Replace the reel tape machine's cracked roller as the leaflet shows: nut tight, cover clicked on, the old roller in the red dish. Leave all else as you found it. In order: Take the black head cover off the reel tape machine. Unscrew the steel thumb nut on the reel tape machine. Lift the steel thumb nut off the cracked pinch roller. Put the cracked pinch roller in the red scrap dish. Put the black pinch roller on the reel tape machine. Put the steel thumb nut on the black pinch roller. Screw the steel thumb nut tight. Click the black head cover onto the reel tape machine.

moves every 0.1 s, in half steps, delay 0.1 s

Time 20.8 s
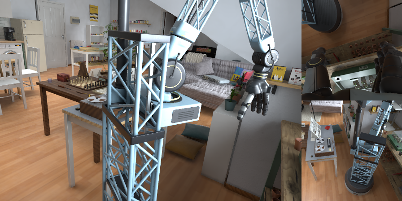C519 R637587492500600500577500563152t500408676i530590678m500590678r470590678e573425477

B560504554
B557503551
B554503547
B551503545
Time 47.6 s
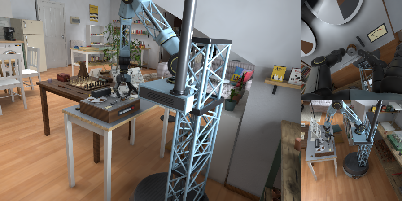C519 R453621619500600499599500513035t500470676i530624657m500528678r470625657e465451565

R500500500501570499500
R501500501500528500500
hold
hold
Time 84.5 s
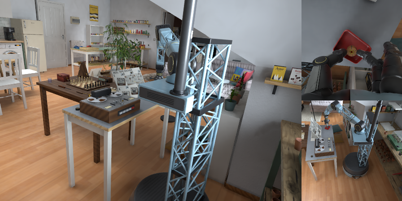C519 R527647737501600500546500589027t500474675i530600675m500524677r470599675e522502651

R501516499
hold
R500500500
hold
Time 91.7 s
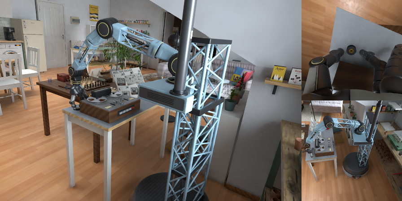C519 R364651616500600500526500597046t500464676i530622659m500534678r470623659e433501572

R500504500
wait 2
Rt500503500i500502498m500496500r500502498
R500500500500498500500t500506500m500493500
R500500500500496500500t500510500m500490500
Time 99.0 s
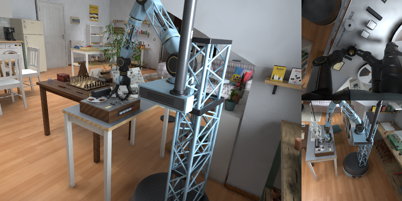C519 R453625619501600500400501508026t500473675i530606672m500523678r470606672e488449596

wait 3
Rm500485495
Rt500505498i500501499m500492498r500501499
Rt500499500i500501500m500499500r500501500
Rm500501500
Rt500499500i500501499
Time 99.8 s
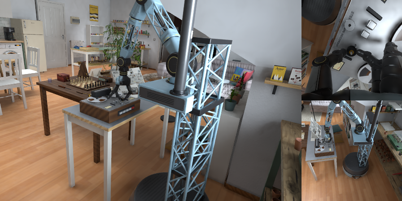C519 R453625619501600500400501508029t500472675i530605672m500525678r470605672e488449596

Rt500499500m500501500
Rt500498500m500501500
Rt500494500i500503498m500506500
Rt500492500i500511493m500508499r500510493
Rt500495500i500514490m500506500r500514490
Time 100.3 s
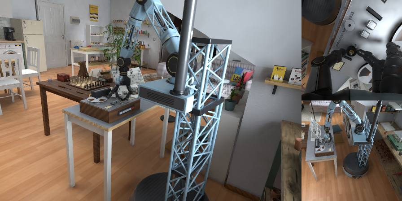C519 R453625619501600500400501508039t500467675i530609670m500530678r470608670e488449597

Ri500513490
Ri500509492r500510492
Ri500505495r500506495
R500486500500490500500
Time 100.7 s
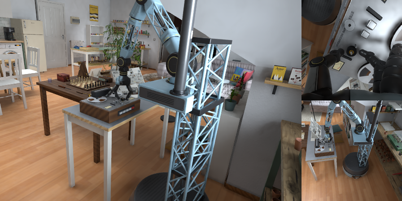C519 R453625619500600500400500508044t500465675i530619662m500533678r470621660e488449597

R500466500500478500500i500508493r500502498
R502460487500470500500r500502498
R503470469499466501500i500505496
R501484455499466501500i500502498r500503497
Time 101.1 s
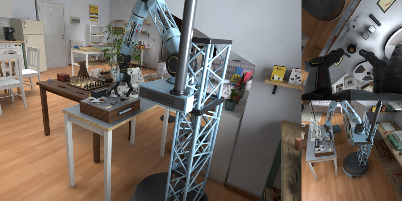C519 R453618616500600500401500487044t500465675i530625657m500533678r470622659e494444594

R502494451500466500500
R501500446500466500500
R502502448500466500500
R502506456500472500500
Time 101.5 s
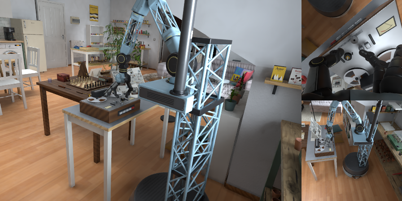C519 R454618604500600500408500462044t500465675i530625657m500533678r470622659e494441590

R500516469500478500500
R500516483499488499500
R500508494
hold
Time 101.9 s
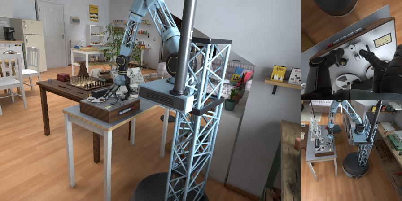C519 R454620600500600500412500452044t500465675i530625657m500533678r470622659e491442589

R500500500500500500500
hold
hold
R500502500500498500500r500503498
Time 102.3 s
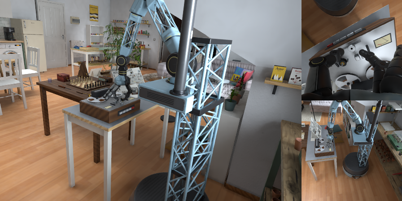C519 R454620600500600500412500452044t500465675i530625657m500533678r470622659e491442589

R500514500500488500500t500503500m500496500
R500528500500478500500t500501500i500499500m500497499r500502498
R500530500500480500500t500505499i500496503m500491498r500498502
R500526500500486500500t500502500i500501500m500498500r500501499
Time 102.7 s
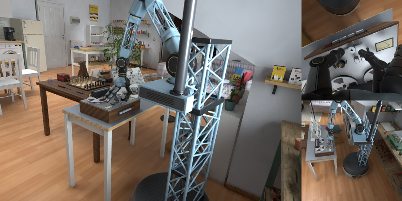C519 R454625600501600500419500442039t500467675i530623658m500529677r470624657e487446591

R500514500t500501500i500501499m500498500
Rt500505499i500497503m500493498r500498501
R503500500t500501501i500501499m500501501r500502498
Rt500503499i500499501m500496499r500502498
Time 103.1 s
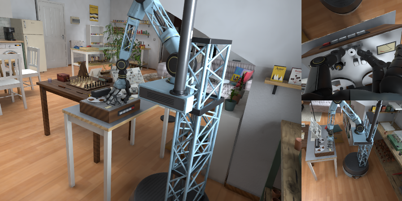C519 R454627600500600500420500440030t500470675i530622659m500524676r470619662e486447592

Rt500499501i500503498m500505502r500505496
Rr500505496
R500500500500498500500t500502501m500499501
Rt500506500m500493500
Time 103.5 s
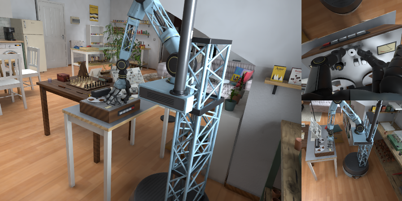C519 R454627600500600500421500439034t500470676i530625657m500527678r470623658e486447592

R500502500500498500500t500510500m500489500
R500500500500496500500t500507500m500495500
R500500500t500500501m500499500
Rt500503498i500498501m500493497r500499501
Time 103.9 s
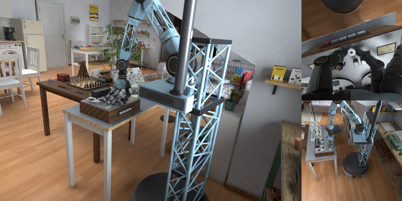C519 R454627600500600500422500438023t500475676i530625657m500522679r470624657e486447592

Rt500507497i500495505m500485494r500495504
Rt500511496i500493506m500481493r500493506
Rt500511496i500492506m500483493r500493506
R500490500500492500500t500512496i500492506m500483494r500492506
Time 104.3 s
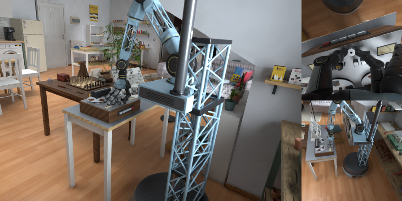C519 R454627600500600500422500438021t500475676i530618662m500519678r470619662e486448592

R500474500500476500500i500492506r500492506
R500462500500466500500i500492505r500492506
R500458500499464501500i500492505r500492505
R500462506499464501500i500492505r500493505
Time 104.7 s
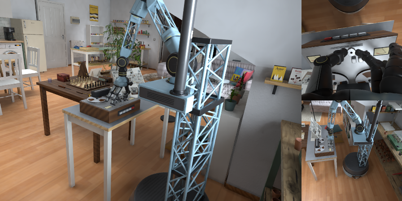C519 R454620600500600500438500422020t500476676i530608669m500520678r470610669e494443593

R500468517500466500500i500492505r500496502
R500478528500466500500i500492505r500496502
R498490535500464500500i500493504r500501499
R499498540500464500500
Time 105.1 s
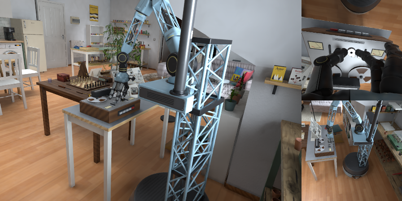C519 R454615605500600500461500408020t500476676i530600675m500520678r470600675e503442598

R498500541499464501500
R498500541499464501500
R501500541500466500500
R500506534500470500500
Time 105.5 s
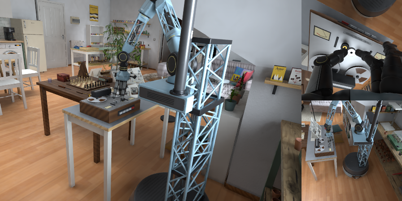C519 R453615614500600500488500401020t500476676i530598676m500520678r470603673e509445607

R500512528501476501500
R498512518501484501500
R498506507
hold
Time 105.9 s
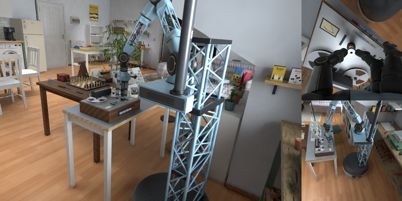C519 R453617619500600500501500400020t500476676i530598676m500520678r470603673e510448611

hold
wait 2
R503500500
hold
R503502500
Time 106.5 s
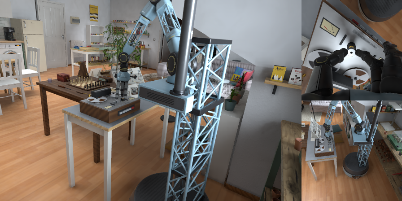C519 R453617619500600500500500400020t500476676i530598676m500520678r470603673e510448611

hold
R500506500
R500508500
R500508500
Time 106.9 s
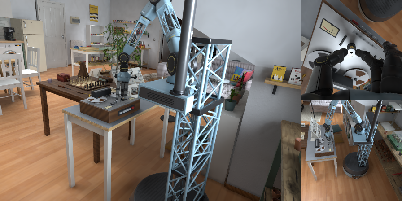C519 R453618619500600500500500400020t500476676i530598676m500520678r470603673e509449611

R501508501
R501506501
R500506500
R500506500
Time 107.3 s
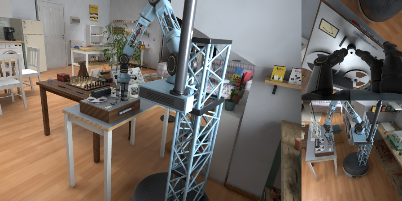C519 R453620619500600500500500400020t500476676i530598676m500520678r470603673e508450612

R500506500
hold
hold
R500502500500544500500i500499500m500481492
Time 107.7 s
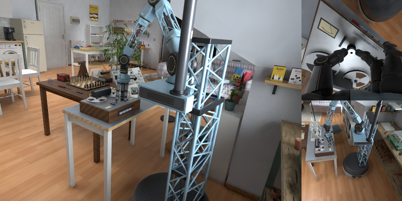C519 R453621619500600500500500400020t500476675i530598676m500520678r470603673e508450612

R500502500500588500500t500512496m500479492
R500502500501606499500i500499500
R500500503500608497500i500498501
R500500503499610499500
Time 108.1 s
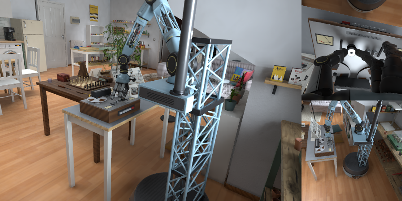C519 R453621619500600500441500419020t500476675i530596676m500520678r470603673e500447604

R501502501500610500500
R501500501501608499500
R500500503501608499500
R500502503500610500500
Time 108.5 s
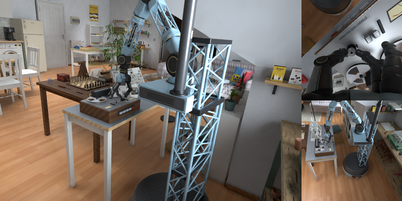C519 R453621619500600500401500489020t500477675i530595677m500520678r470603673e493446596

R503500503500608500500
R503500503501608499500
R503500503501608499500
R501500501500608500500
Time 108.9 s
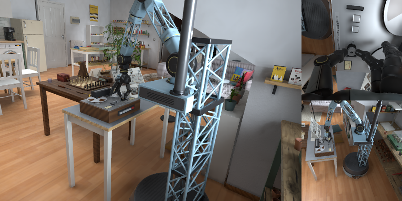C519 R453621619500600500426500567020t500476676i530595677m500520678r470603673e486445588

R503500503500608500500
R503500503499608499500
R503500500500608497500
R503500500501608499500
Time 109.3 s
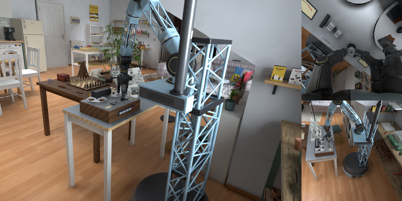C519 R453621619500600499500501600020t500475676i530595677m500519678r470603673e479446580

R503500500501608499500
R503500500500608500500
R503500500500608500500
R503500500501608499500
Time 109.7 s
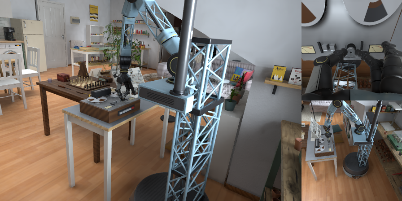C519 R453621619500600499574501567020t500475676i530595677m500519678r470603673e471448572

R500500500501608499500t500514495m500482493
R500500500501604499500
R500500500501598499500
R500500500500568500500
